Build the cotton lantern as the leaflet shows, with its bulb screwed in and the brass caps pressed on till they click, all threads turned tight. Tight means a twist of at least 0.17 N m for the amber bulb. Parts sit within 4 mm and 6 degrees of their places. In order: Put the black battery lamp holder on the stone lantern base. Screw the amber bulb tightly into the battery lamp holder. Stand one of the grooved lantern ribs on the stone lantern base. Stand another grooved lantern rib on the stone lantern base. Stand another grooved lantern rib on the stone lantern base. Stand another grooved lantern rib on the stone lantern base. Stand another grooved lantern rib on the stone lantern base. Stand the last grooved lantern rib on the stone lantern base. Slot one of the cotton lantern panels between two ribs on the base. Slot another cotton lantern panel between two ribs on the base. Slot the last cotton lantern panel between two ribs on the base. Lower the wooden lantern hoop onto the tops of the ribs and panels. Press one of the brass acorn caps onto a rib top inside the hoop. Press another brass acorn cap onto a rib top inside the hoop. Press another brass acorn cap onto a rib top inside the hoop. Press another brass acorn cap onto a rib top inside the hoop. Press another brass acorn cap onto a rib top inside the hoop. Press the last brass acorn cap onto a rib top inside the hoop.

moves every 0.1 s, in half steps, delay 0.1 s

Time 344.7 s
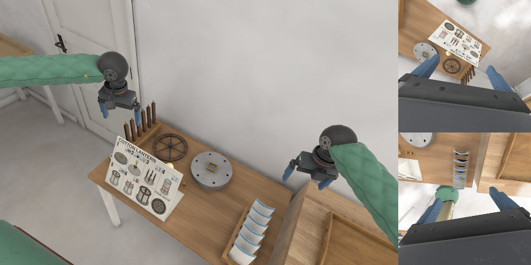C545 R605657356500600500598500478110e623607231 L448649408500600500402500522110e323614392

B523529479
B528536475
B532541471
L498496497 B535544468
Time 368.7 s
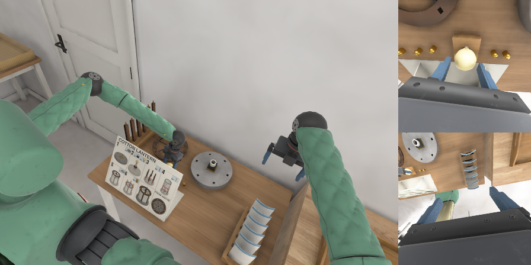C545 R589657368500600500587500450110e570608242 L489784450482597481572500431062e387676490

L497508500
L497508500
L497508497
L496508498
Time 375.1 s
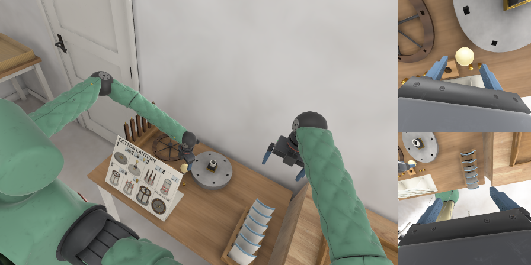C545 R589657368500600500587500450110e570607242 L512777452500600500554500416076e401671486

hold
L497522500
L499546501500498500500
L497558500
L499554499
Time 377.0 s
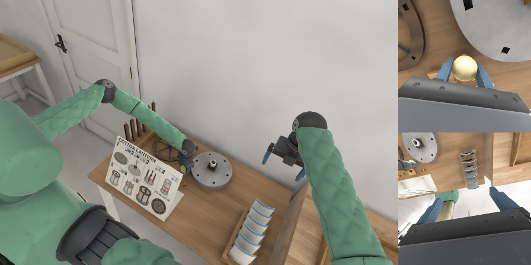C545 R589657368500600500587500450110e570607242 L512792452500600500555500416050e403680485

L497472500e507486499
L499448499500498500500
L503434500500490500500
L507440499499478501500
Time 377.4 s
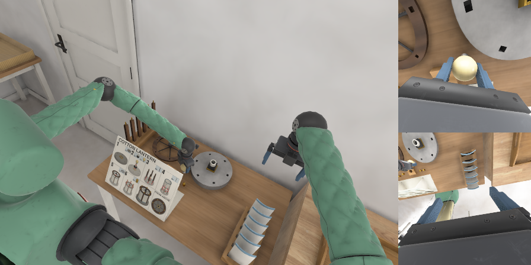C545 R589657368500600500587500450110e570607242 L512786453500600501556500417050e402675486

L518446502500468500500
L530456503500462500500
L538464504500460500500
L539466505500460500500
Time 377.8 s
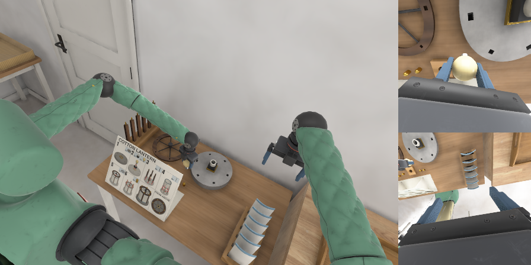C545 R589657368500600500587500450110e570607242 L517776453500600500573500432050e405672485

L539468505501460499500
L542468505500460497500e541494483
L544468504500460497500e544498480
L544470507500458500500e545504479
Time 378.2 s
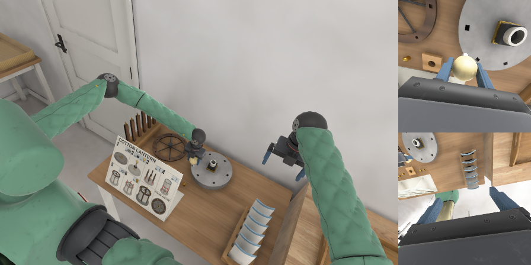C545 R589657368500600500587500450110e570607242 L526770454500600500590500456050e411669482

L542474505500458500500e547504477
L542476505500460500500e544508477
L545470505500460500500e547504474
L545476505500460500500
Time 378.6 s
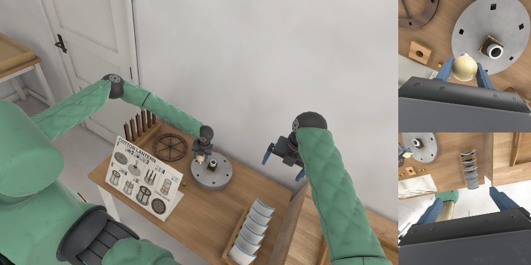C545 R589657368500600500587500450110e570607242 L536765456500600500599500483050e418668479

L545476505501460499500
L544478507501460499500
L546480507501460499500
L545484505499460499500
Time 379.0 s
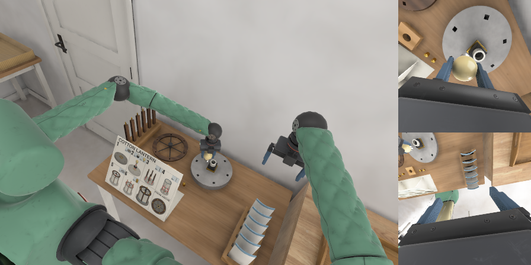C545 R589657368500600500587500450110e570607242 L544762457500600500600500509050e424668476

L541496504499464499500
L531508505501468499500
L517520501501480499500
L504524502501490499500
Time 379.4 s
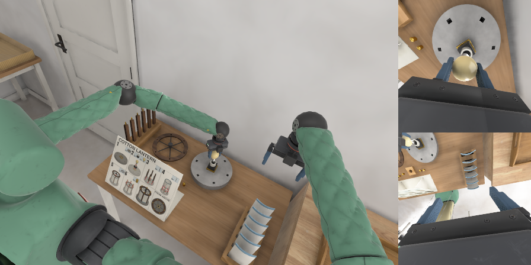C545 R589657368500600500587500450110e570607242 L554762458500600500593500537050e432670470

L497516500
hold
L496496498500500500500
L497496500
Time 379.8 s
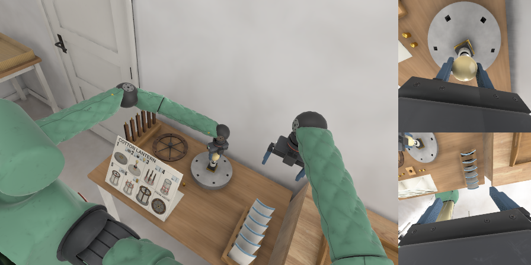C545 R589657368500600500587500450110e570607242 L554765458501600501592499539050e433672470

hold
L497502500
L497504500
L496506498
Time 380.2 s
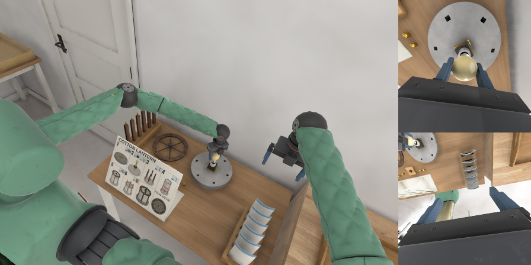C545 R589657368500600500587500450110e570607242 L554766459500600500592500539050e433672470

L496506498
L496506498
L497506500
L499506499
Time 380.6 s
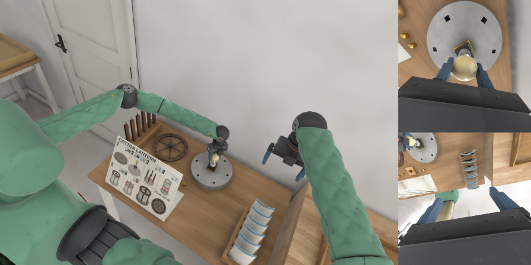C545 R589657368500600500587500450110e570607242 L554768459500600500592500539050e433673470

L499506499
L496506498
L496506498
L497506500
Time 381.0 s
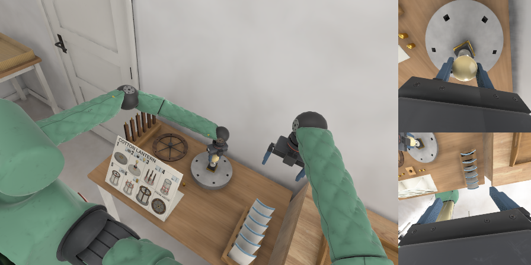C545 R589657368500600500587500450110e570607242 L554770459500600500592500539050e433675469

L496496498
hold
L497496500
hold
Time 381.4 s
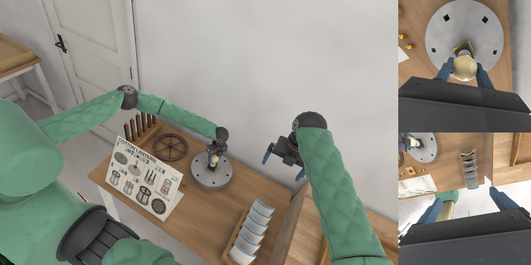C545 R589657368500600500587500450110e570607242 L554770459501600501592499539050e433674469

hold
hold
L497496500500546500500
L497496500500592500500
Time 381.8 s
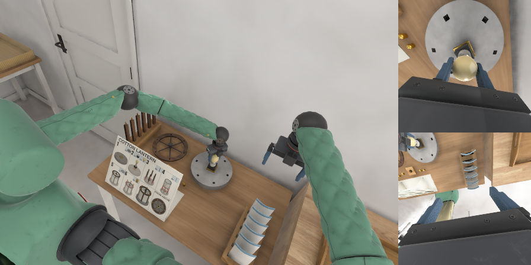C545 R589657368500600500586500450110e570607242 L554770459500600500593500537050e433675469

L497496500500614500500
L497496500500614500500
L496496498500618500500
L496496498500618500500
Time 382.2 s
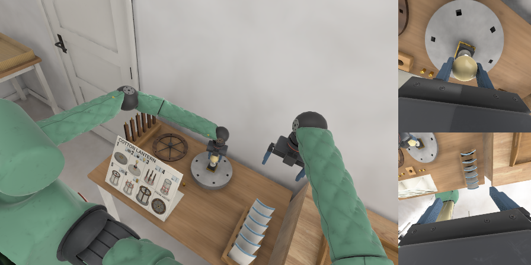C545 R589657368500600500587500450110e570607242 L554770459500600500587500451050e433676469

L496496498500618500500
L497496500501616501500
L497496500500618500500
L497496500500616500500
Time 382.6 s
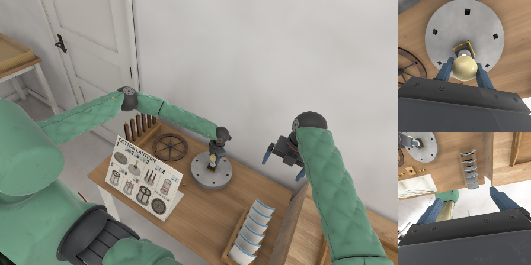C545 R589657368500600500587500450110e570607242 L554770459500600500521500402050e433677469

L497496500501614499500
L497496500501616499500
L497496500500616500500
L497496500500616500500
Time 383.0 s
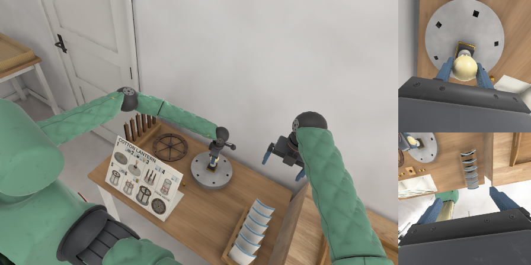C545 R589657368500600500587500450110e570607242 L554770459500600500452500413050e432677469

L497496500500616500500e515506487
L496496498500616500500
L496496498500614500500
L496496498500616500500
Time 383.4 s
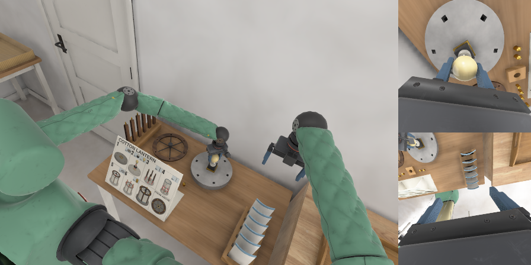C545 R589657368500600500586500450110e570607242 L554770459500600500401500485050e433677469

L496496498500618500500
L496496498500618500500
L497496500500616500500
L497496500501616501500
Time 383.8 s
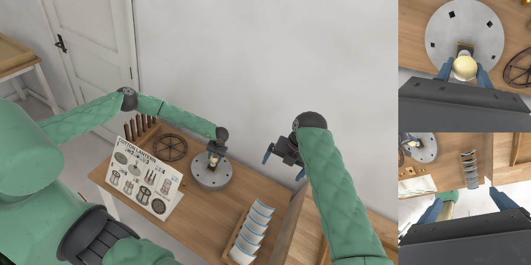C545 R589657368500600500587500450110e570607242 L554770459501600500422500563050e432678470

L497496500501618501500
L497496500501608501500
L497496500500570500500
hold
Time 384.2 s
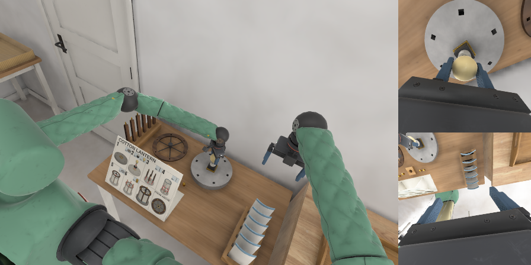C545 R589657368500600500587500450110e570607242 L554771459500600500482500598050e432678469

L496496498500504500500
hold
L497496500500502500510
hold
hold
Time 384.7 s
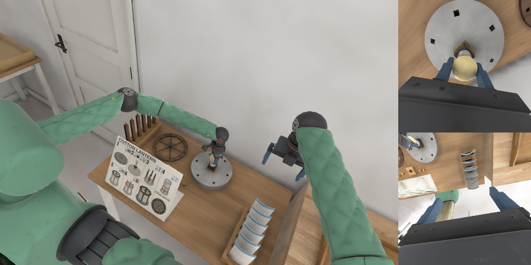C545 R589657368500600500587500450110e570607242 L554771459500600500484500599058e432678469

hold
L497496497500492500500
L497496497500454500500
L496496498500414500500
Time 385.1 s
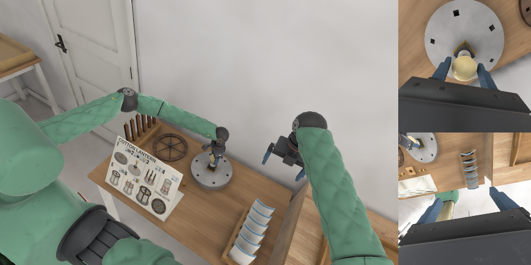C545 R589657368500600500587500450110e570607242 L554770459500600500480500598060e432678469

L497496500500392500500
L497496500500388500500e518504487
L497496500500388500500
L497496500501386499500
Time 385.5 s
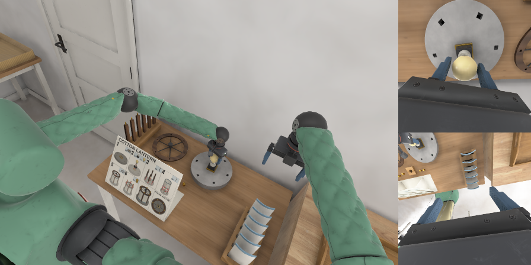C545 R589657368500600500587500450110e570607242 L554770459500600500419500558060e433677469

L496498498501388499500
L496498498500388500500
L497496500500388500500
L499496499500386500500
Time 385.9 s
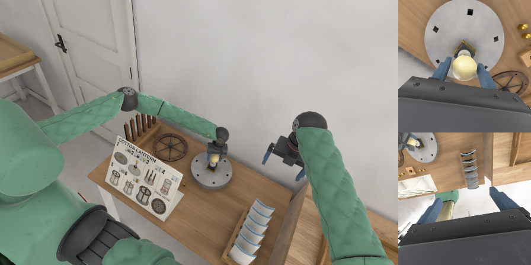C545 R589657368500600500587500450110e570607242 L554770459500600500402500482060e433677469

L499496499500388500500
L496498498499390499500
L496496498501386499500
L497496500501386499500
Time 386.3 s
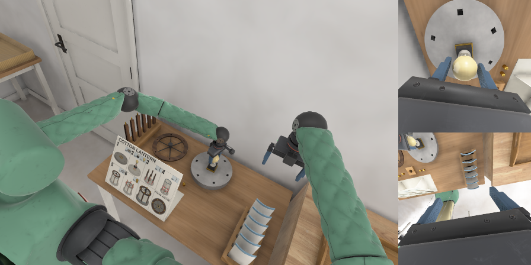C545 R589657368500600500587500450110e570607242 L554771459500600500445500417060e433677469

L499496499500388500500e519506486
L497498500500388500500
L497496500500386500500
L496496498500386500500
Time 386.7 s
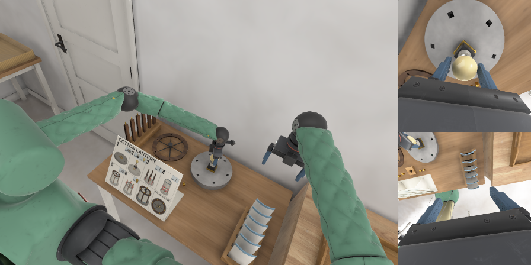C545 R589657368500600500587500450110e570607242 L554770459500600500511500401060e433676469

L496496498500388500500
L496496498501390499500
L497496500501388499500
L497496500500388500500
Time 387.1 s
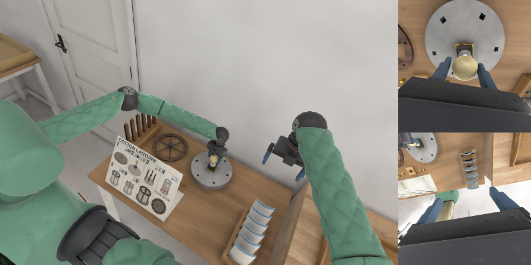C545 R589657368500600500587500450110e570607242 L554770459500600500585500447060e433676469

L497496500500388500500
L497496500500386500500
L497496497500388500500e519504486
L497498497500386500500
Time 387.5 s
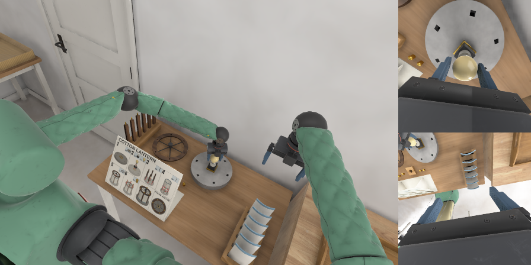C545 R589657368500600500587500450110e570607242 L554770459500600500597500523060e433676469

L497496500500386500500
L497496500500392500500
L497496500500432500500
L496496498501474499500
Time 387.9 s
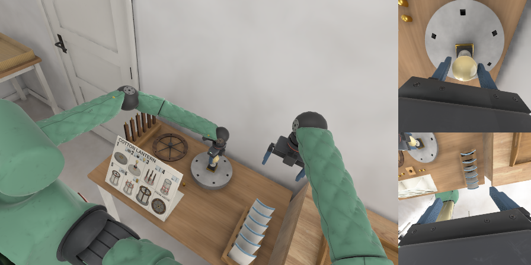C545 R589657368500600500587500450110e570607242 L554770459500600500560500580060e433675469

hold
L497496500500500500487
hold
hold
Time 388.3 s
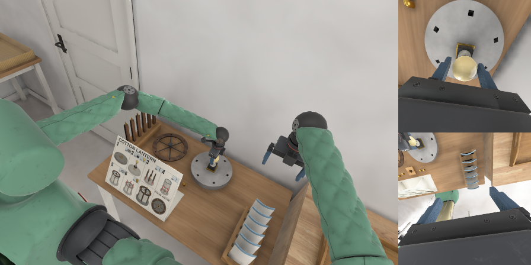C545 R589657368500600500587500450110e570607242 L554770459500600501550500587060e433675469

hold
L496496498500508500500
L496496498500544500500
L497496500500584500496
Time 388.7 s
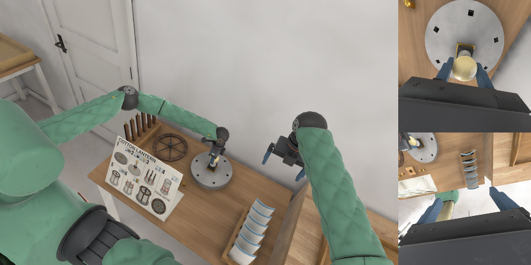C545 R589657368500600500587500450110e570607242 L554770459500600500552500586050e433675469

L497496500500606500500
L496496498499612499500
L496496498499614499500
L497496497500614500500
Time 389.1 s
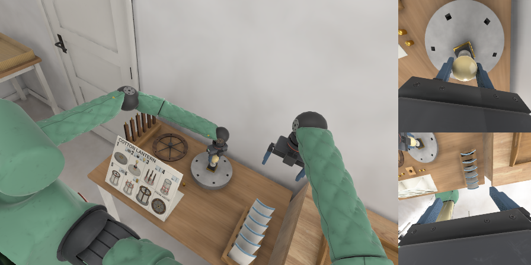C545 R589657368500600500587500450110e570607242 L554771459500600500597500526050e433676469

L497496497500614500500
L496496498500612500500
L497496500500614500500
L497498500500614500500
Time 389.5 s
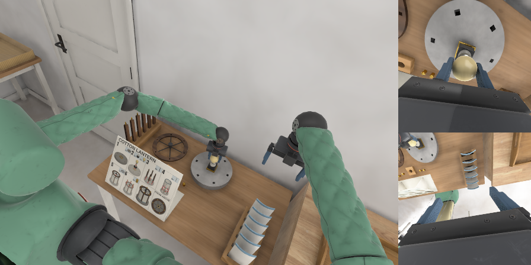C545 R589657368500600500587500450110e570607242 L554771459500600500590500457050e433677469

L497498500500614500500e519508486
L497496500500614500500
L496496498501612499500
L496496498501612499500
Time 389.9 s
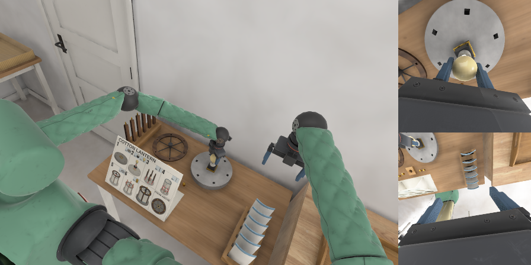C545 R589657368500600500587500450110e570607242 L554771459500600500522500402050e433676469

L497496500500614500500
L497498500499614501500
L497496500500612500500
L496496498500612500500
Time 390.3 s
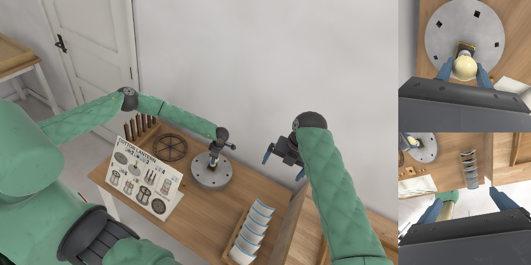C545 R589657368500600500587500450110e570607242 L554771459500600500445500416050e433677469

L496496498500612500500
L496496498500614500500
L496496498500612500500
L497496500499612501500
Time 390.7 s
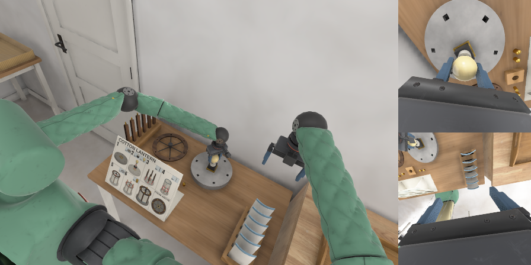C545 R589657368500600500587500450110e570607242 L554771459500600500404501471050e432678469

L497496500500612503500
L496496498501612501500
L496496498500614500500
L497496500500614500500
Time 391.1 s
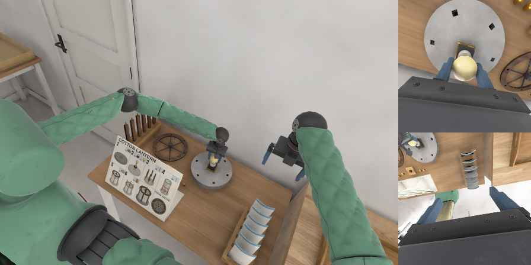C545 R589657368500600500587500450110e570607242 L554771459500600500418500557050e432678469

L497496500500612500500
L497496500500606500500e519506486
L497496500500570500500
L497496500501528501500
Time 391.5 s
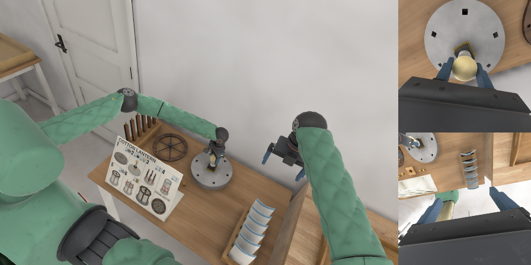C545 R589657368500600500587500450110e570607242 L554771459500600500472500596050e432678469

hold
hold
hold
hold
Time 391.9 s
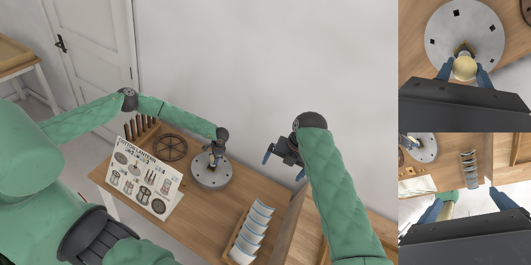C545 R589657368500600500586500450110e570607242 L554771459500600500484500599050e433678469

L496494498
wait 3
L494494500500500500511
hold
L497496500
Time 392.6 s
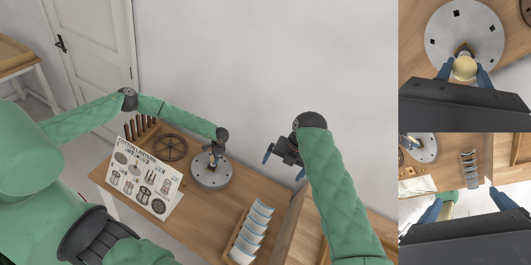C545 R589657368500600500587500450110e570607242 L554771459500600500484500599051e432677469

hold
L497498500500476500500
L497496500501434499500
L497496500501402499500
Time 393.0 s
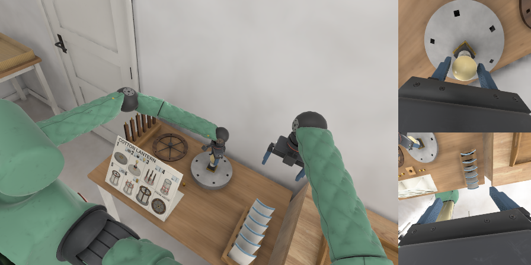C545 R589657368500600500587500450110e570607242 L554771459500600500472500596061e433677469

L496496498500390500500
L496496498499388499500
L496496498499388499500
L497496500500388500500
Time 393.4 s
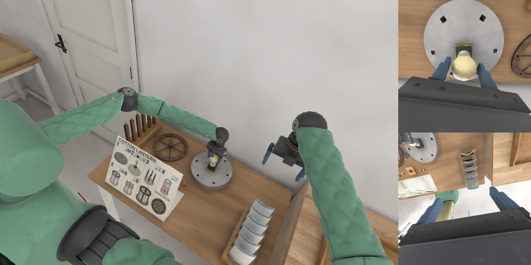C545 R589657368500600500587500450110e570607242 L554771459500600500413500549061e432678470

L499498499500386500500
L499496499500386500500
L497496500500388500500
L497496500500386500500e515504487
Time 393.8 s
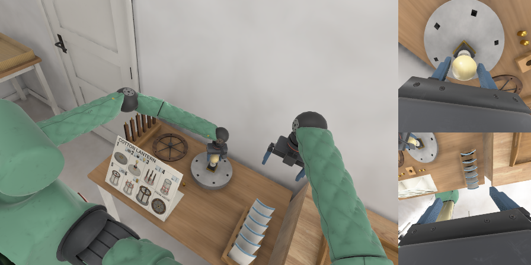C545 R589657368500600500587500450110e570607242 L554771459500600500402500482061e433678469

L496496498501386499500
L496496498501388499500
L496498498500388500500
L497498500499386499500
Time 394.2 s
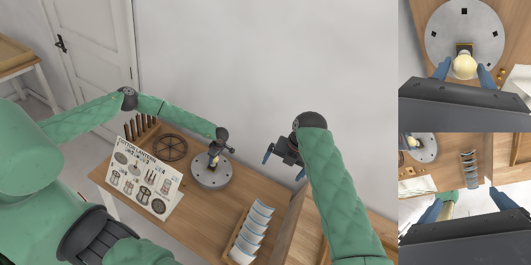C545 R589657368500600500586500450110e570607242 L554771459500600500444500417061e433677469

L499496499500388500500
L497496500500388500500
L497496500500388500500
L497496500500388500500
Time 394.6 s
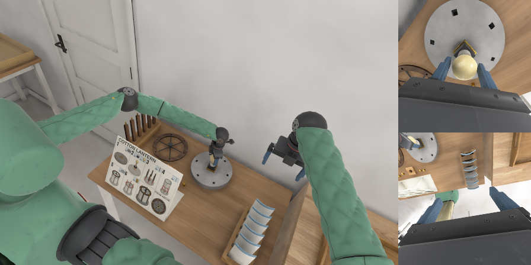C545 R589657368500600500587500450110e570607242 L554771459500600500522500402061e433677469

L497496497500390500500
L496496498501388499500e516504488
L497496500501388499500
L497496500500388500500
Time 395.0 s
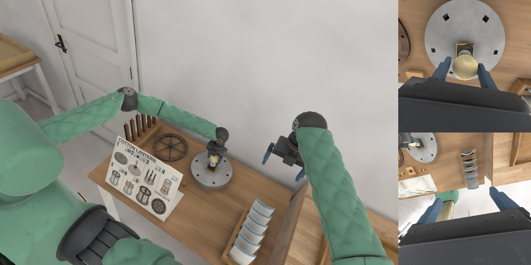C545 R589657368500600500587500450110e570607242 L554771459500600500585500448061e433677469

L497498497500386500500
L497496500500388500500
L497496500500388500500
L497496500500386500500e515506487
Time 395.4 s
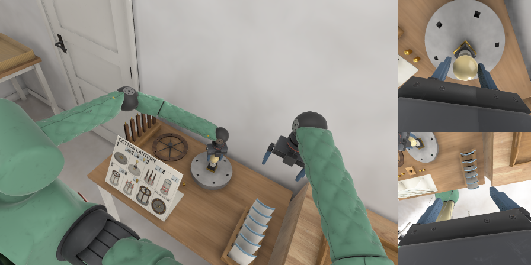C545 R589657368500600500587500450110e570607242 L554771459500600500597500524061e433676469

L496498498500388500500
L497496500500412500500
L496496498500454500500
hold
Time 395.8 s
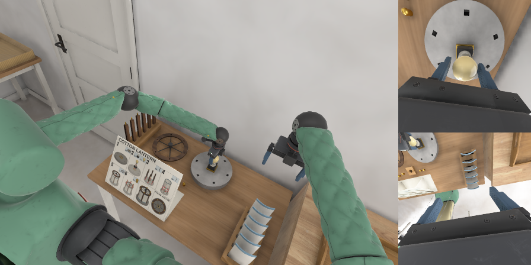C545 R589657368500600500587500450110e570607242 L554771459500600500555500584061e433675469

L497496500500498500500
L497496500499500499486
hold
hold
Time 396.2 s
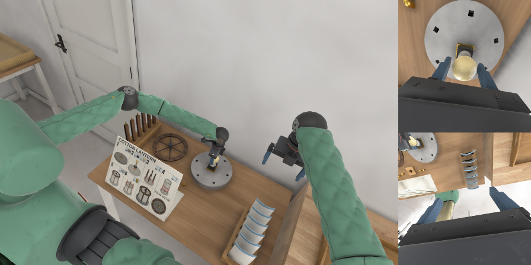C545 R589657368500600500587500450110e570607242 L554771459500600500550500587061e433675469

hold
L499498499501524499500
L499498499501566499496
L499498499500596500500
